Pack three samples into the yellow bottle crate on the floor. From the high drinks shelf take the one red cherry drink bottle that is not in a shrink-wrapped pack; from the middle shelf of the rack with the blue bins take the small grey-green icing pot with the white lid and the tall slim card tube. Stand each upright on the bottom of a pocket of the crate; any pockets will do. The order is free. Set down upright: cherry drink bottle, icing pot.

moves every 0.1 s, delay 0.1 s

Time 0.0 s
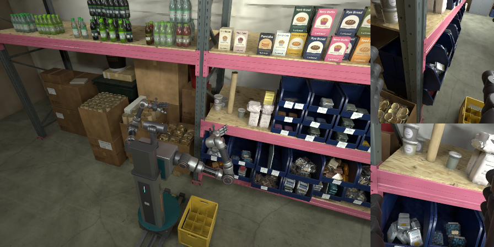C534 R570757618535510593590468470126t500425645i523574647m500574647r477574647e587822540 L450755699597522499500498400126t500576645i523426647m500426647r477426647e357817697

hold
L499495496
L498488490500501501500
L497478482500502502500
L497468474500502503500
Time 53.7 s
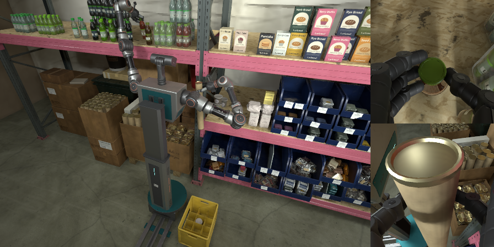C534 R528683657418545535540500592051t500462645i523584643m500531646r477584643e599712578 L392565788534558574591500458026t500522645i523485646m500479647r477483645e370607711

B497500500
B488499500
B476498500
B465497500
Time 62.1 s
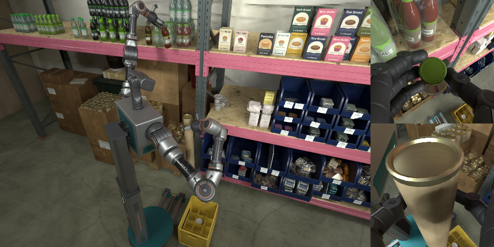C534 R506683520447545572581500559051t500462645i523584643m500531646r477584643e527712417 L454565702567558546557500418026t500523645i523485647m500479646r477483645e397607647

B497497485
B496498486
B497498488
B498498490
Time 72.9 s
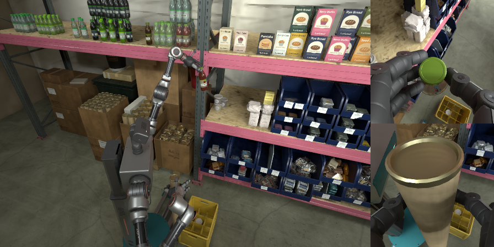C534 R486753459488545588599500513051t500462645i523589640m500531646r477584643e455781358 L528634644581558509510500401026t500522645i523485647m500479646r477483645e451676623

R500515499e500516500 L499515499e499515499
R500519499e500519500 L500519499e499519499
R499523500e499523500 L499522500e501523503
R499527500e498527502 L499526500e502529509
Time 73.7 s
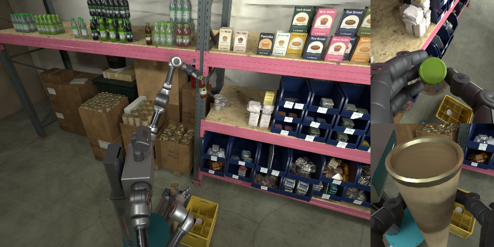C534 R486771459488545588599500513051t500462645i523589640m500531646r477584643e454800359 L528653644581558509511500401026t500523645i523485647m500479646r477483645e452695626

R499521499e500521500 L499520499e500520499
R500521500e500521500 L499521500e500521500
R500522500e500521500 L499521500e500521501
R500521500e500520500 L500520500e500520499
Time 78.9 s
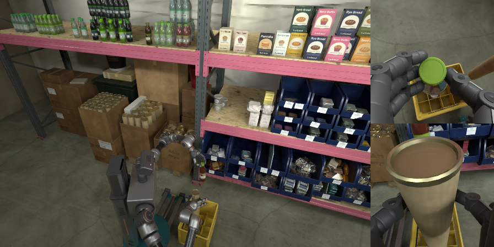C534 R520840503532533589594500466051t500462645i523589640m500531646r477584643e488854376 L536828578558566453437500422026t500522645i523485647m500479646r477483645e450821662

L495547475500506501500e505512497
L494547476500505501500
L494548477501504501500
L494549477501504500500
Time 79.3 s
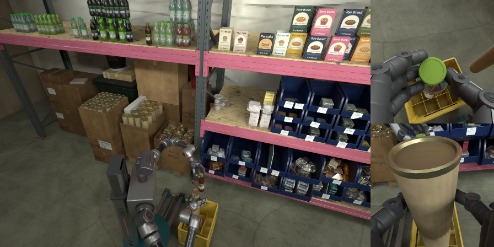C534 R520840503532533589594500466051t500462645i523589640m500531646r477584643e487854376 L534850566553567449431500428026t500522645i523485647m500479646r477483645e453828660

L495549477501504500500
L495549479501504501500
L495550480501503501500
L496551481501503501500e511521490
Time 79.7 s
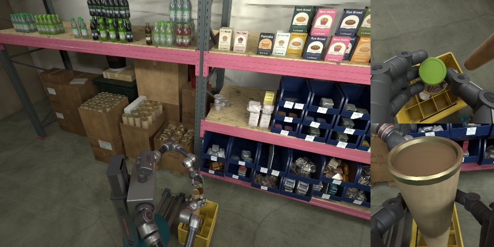C534 R520840503532533589594500466051t500462645i523589640m500531646r477584643e487854376 L532872556549569447427500432026t500522645i523485647m500479646r477484645e457837657

L496551482501503501500
L496551484
L496551486501501501500
L497552488501501501500
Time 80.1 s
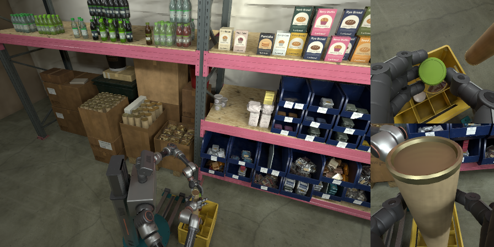C534 R520840503532533589594500466051t500462645i523589640m500531646r477584643e488855376 L530895548546570446424500435026t500522645i523485647m500479646r477484645e462848652

L498553490
L499554494501500500500
L499554497
L499554499
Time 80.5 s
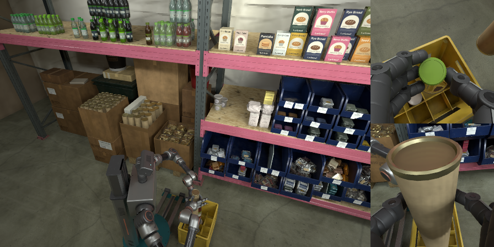C534 R520840503532533589594500466051t500462645i523589640m500531646r477584643e488854376 L530919544545571446423500436026t500522645i523485647m500479646r477484645e463859646

L499554500e501518487
L500553501e503517486
L500549501e502517485
L499539501e502514487
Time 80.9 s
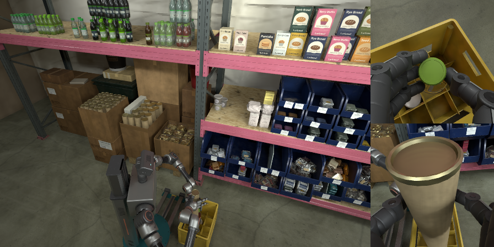C534 R520840503532533589594500466051t500462645i523589640m500531646r477584643e488855376 L530943543545571446423500436026t500522645i523485647m500479646r477484645e463868640

L499527501e502510490
L500514501i500505498r500504499e501506494
Le500502498
hold
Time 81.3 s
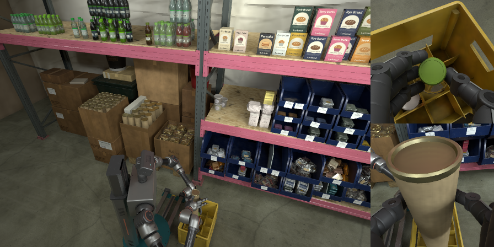C534 R520840503532533589594500466051t500462645i523589640m500531646r477584643e488854376 L529956543545571446423500436026t500522645i523485647m500479646r477484645e464873635

L500499500500500501500
L500499500
hold
L500499501
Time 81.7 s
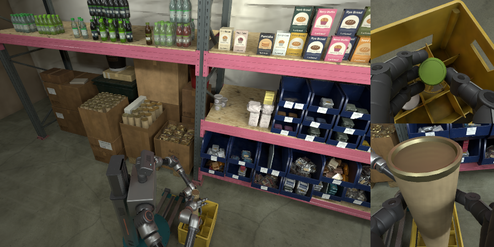C534 R520840503532533589594500466051t500462645i523589640m500531646r477584643e488854376 L529957544544572447423500436026t500522645i523486646m500479646r477484645e465872635

L499507503
L498515504
L497521503
L498525502
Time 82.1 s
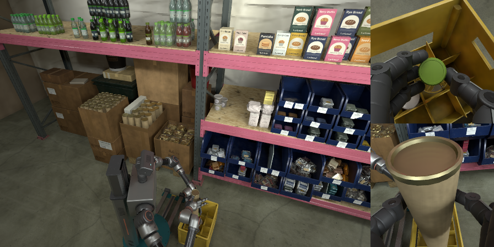C534 R520840503532533589594500466051t500462645i523589640m500531646r477584643e488854376 L529960545544572447423500436026t500522645i523486646m500479646r477484645e465873634

L499533501
L499538500
L500540500
L500538501
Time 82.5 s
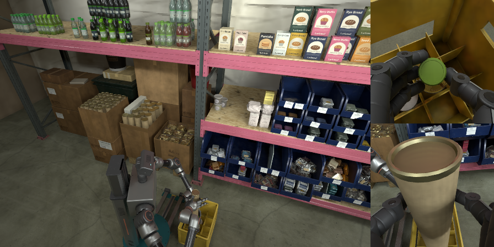C534 R520840503532533589594500466051t500462645i523589640m500531646r477584643e488854376 L528974545544572446423500436026t500522645i523486646m500479646r477484645e471875627

L501530502
L500523501
L500516501
L499512500
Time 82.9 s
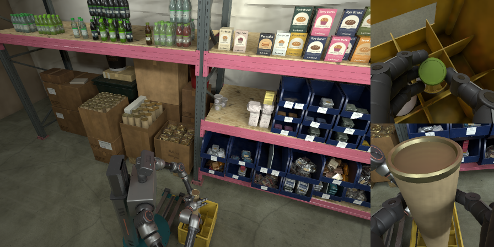C534 R520840503532533589594500466051t500462645i523589640m500531646r477584643e488854376 L529988545545571446423500436026t500522645i523486646m500479646r477484645e481876615

L499509498
L500507495
L501504490
L500501488
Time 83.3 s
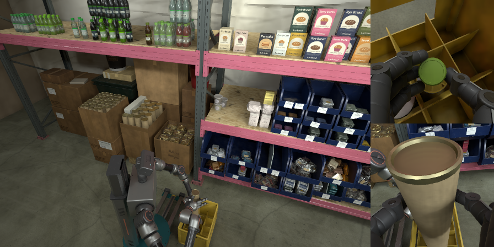C534 R520840503532533589594500466051t500462645i523589640m500531646r477584643e488854376 L528993544544572446423500436026t500522645i523486646m500479646r477484645e482878610

L500500492
hold
hold
hold
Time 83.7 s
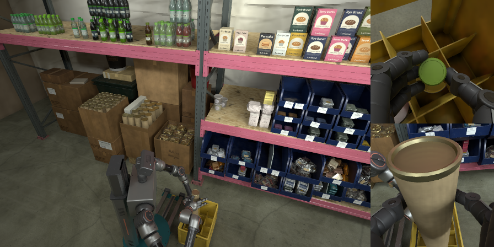C534 R520840503532533589594500466051t500462645i523589640m500531646r477584643e488854376 L529993540544572447423500436026t500522645i523486646m500479646r477484645e481880608

Lt500493498i500502499m500506498r500502499
Lt500501500i500501500m500501500r500501500
Li500499500m500499500r500499500
Lt500501500i500498500m500498500r500498500
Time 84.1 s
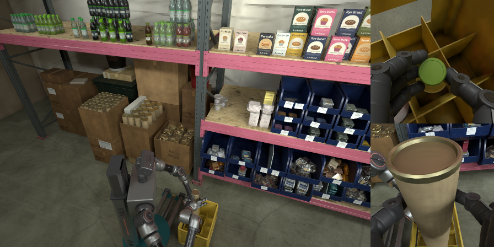C534 R520840503532533589594500466051t500462645i523589640m500531646r477584643e488854376 L529993540544572446423500436027t500523645i523485646m500478647r477484645e481880608

Lt500502500i500497500m500498500r500497500
Lt500503500i500497500m500497500r500496500
Lt500508500i500487500m500492500r500490501
Lt500511500i500484500m500489500r500486501
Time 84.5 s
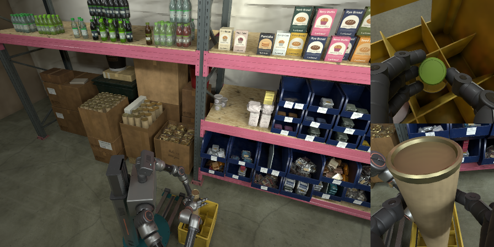C534 R520840503532533589594500466051t500462645i523589640m500531646r477584643e488854376 L529993541545572446423500436032t500525645i523483646m500476647r477482645e481880608

Li500486500m500492500r500487501
Lt500505500
hold
hold
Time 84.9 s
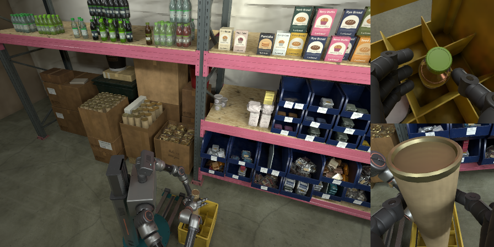C534 R520840503532533589594500466051t500462645i523589640m500531646r477584643e488854376 L529993541545572446423500436050t500535645i523467647m500466647r477468646e481880608

hold
hold
hold
hold
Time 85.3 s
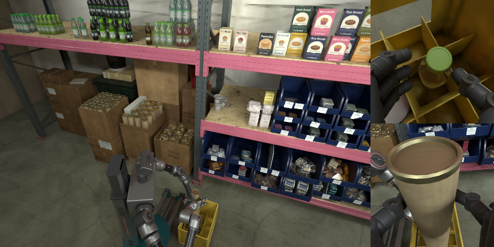C534 R520840503532533589594500466051t500462645i523589640m500531646r477584643e488854376 L529993541545572446423500436051t500535645i523466647m500466647r477467646e481880608

hold
hold
R508503502 L500493500
R518508505 L499484501
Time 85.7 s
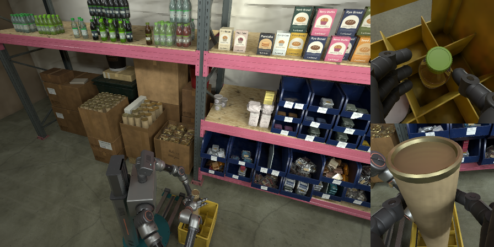C534 R520840503532533589594500466051t500462645i523589640m500531646r477584643e488854376 L529993541545572446423500436051t500535645i523466647m500466647r477467646e481880608

R529513508501501500500 L499476502
R537517512501502500500 L498470501
R541519517500503500500 L497462501
R540521521500504500500 L496456504
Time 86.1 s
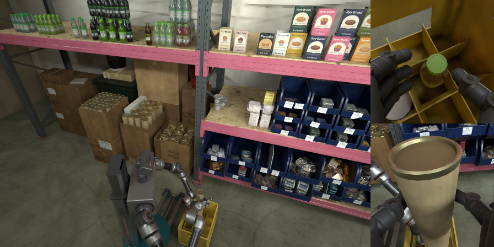C534 R532845507533532589594500465051t500462645i523589640m500531646r477584643e491859382 L528984541544572447423500436051t500535645i523466647m500466647r477467646e476878619

R537520527500505499500 L494455515499498499500
R533520532500506499500 L490458526498496498500
R528519537500507500500 L486464534499495499500
R524517541500507500500 L485468537499494500500
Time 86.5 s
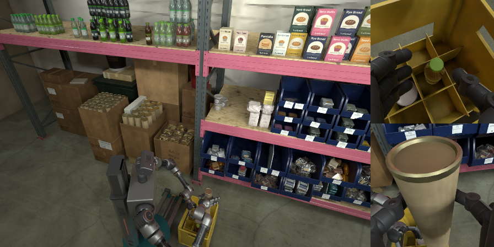C534 R548855518538532587592500460051t500462645i523589640m500531646r477584643e498866395 L525965548547571448425500434051t500535645i523466647m500466647r477467646e456879635

R519516544500507500500 L485469539500493500500
R516516546500507500500 L486469540500492501500
R513517546500508500500 L488468539500492501500
R510520544500508500500 L490467538500492501500
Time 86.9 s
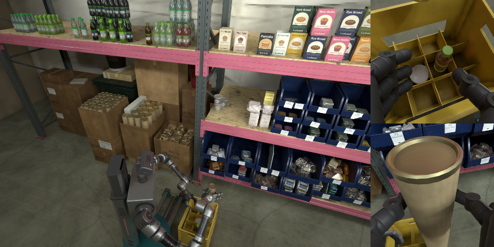C534 R557862537546532583587500451051t500462645i523589640m500531646r477584643e505873415 L519951565552572453433500426051t500535645i523466647m500466647r477467646e441870648

R507529535500507500500 L491466538500492501500
R504538524500505500500 L492465538500493500500
R501545512500503499500 L492464536500494500500
R499549503 L493466533500494500500
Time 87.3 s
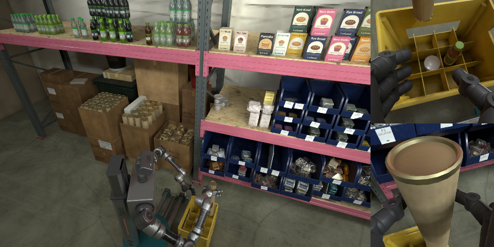C534 R560875553553532578583500444051t500462645i523589640m500531646r477584643e503880431 L514936582556572460442500419051t500535645i523466647m500466647r477467646e431855659

R500550500500501500500 L495473526500496499500
R500547500 L496482518499498499500
R500537500 L499491510
R500525499 L500497503500499500500
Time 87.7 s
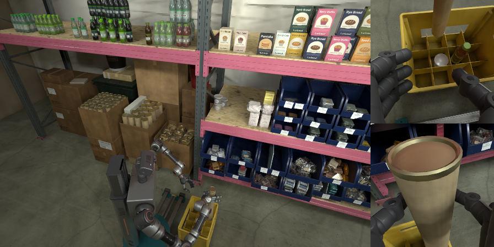C534 R560896554554532577582500442051t500462645i523589640m500531646r477584643e496887432 L512924593559572463447500415051t500535645i523466647m500466647r477467646e424840664

R499513499
hold
hold
hold
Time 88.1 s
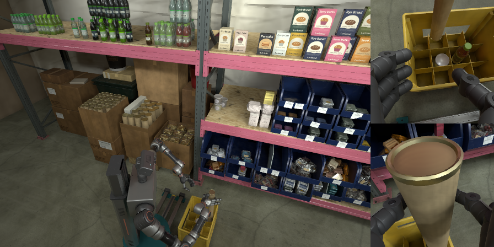C534 R560903553555532577582500442051t500462645i523589640m500531646r477584643e495888432 L512923594560572464448500415051t500535645i523466647m500466647r477467646e424840664

hold
hold
R501499501
hold
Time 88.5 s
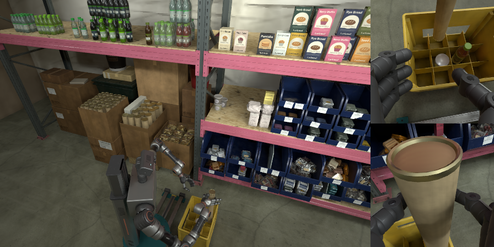C534 R560903553555532577582500442051t500462645i523589640m500531646r477584643e495888432 L512923594560572464448500415051t500535645i523466647m500466647r477467646e424840664

R500499500
hold
hold
hold
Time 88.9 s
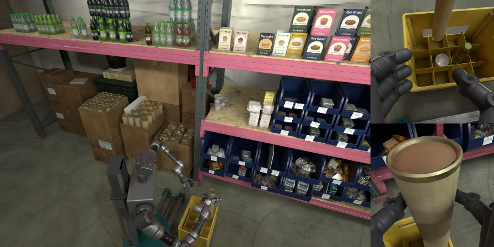C534 R560903553555532577582500442051t500462645i523589640m500531646r477584643e495888432 L512923594560572464448500415051t500535645i523466647m500466647r477467646e424840664

R499506499
R498512498
R498515498
R499517498
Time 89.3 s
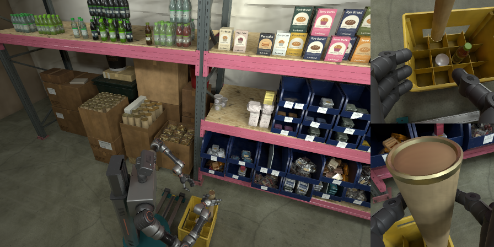C534 R560905553555532577582500442051t500462645i523589640m500531646r477584643e494889431 L512923594560572464448500415051t500535645i523466647m500466647r477467646e424840664

R499519499
R499522500
R500528500
R500535500e492507507
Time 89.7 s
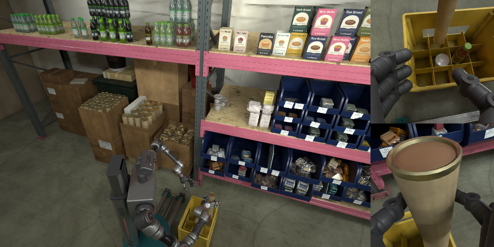C534 R560914553555532577582500442051t500462645i523589640m500531646r477584643e493890432 L512923594560572464448500415051t500535645i523466647m500466647r477467646e424840664

R500537500e493507508
R500536500e498503508
R500531499e500501507
R500524499
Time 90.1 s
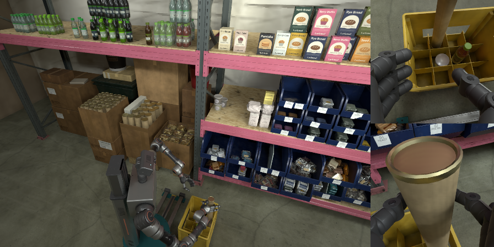C534 R560929553555532577582500442051t500462645i523589640m500531646r477584643e491892435 L512923594560572464448500415051t500535645i523466647m500466647r477467646e424840664

R500517500
R500512501
R500510500
R500509500
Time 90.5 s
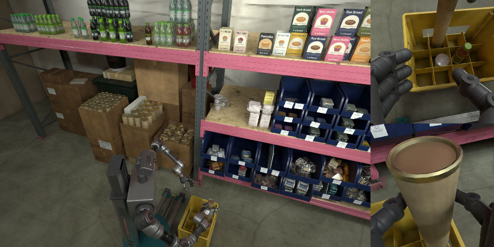C534 R560938553555532577582500442051t500462645i523589640m500531646r477584643e492891437 L512923594560572464448500415051t500535645i523466647m500466647r477467646e424840664

R500505500
hold
R500501499
hold
Rt500508499m500486497r500504497
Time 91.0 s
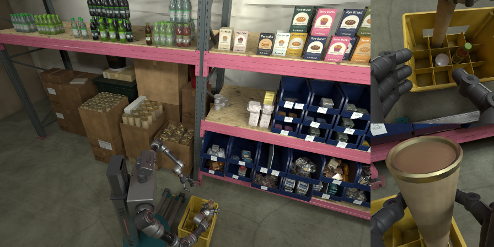C534 R560940553555532577582500442051t500462645i523589640m500531646r477584643e493891438 L512923594560572464448500415051t500535645i523466647m500466647r477467646e424840664

Rt500503500m500495499r500502499
Rt500499500m500501500r500501500
Rt500499500m500501500
Rt500498500m500502500
Rt500498500m500502500
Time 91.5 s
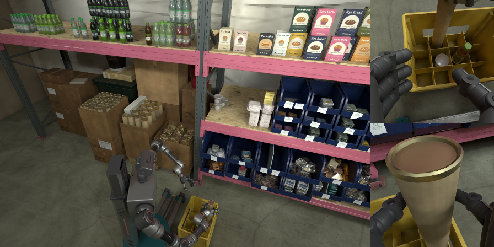C534 R560940553555532577582500442055t500461645i523589640m500533646r477584643e493891438 L512923594560572464448500415051t500535645i523466647m500466647r477467646e424840664

Rt500494500i500505497m500508500r500506496
Rt500490500i500506496m500512500r500511493
Rt500492500i500511492r500513491
Rt500496500r500512491
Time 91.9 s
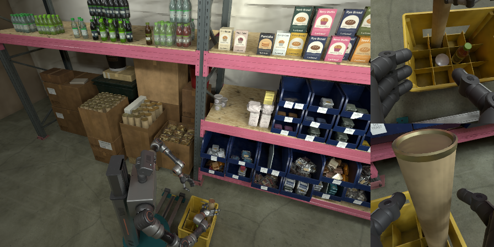C534 R560940553555532577582500442070t500454645i523592638m500542647r477591639e493891438 L512923594560572464448500415051t500535645i523466647m500466647r477467646e424840664

Ri500507494r500507494
Rr500505495
Rr500504497
Ri500504496
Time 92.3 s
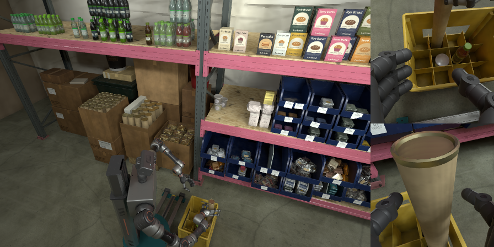C534 R560940553555532577582500442076t500452645i523598633m500545646r477600631e493891438 L512923594560572464448500415051t500535645i523466647m500466647r477467646e424840664

hold
hold
hold
Ri500507494
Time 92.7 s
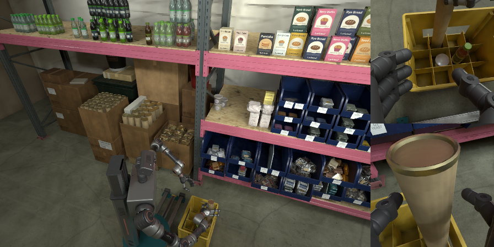C534 R560940553555532577582500442076t500452645i523598633m500546646r477602629e493891438 L512923594560572464448500415051t500535645i523466647m500466647r477467646e424840664

R499501500
Ri500504496
hold
hold
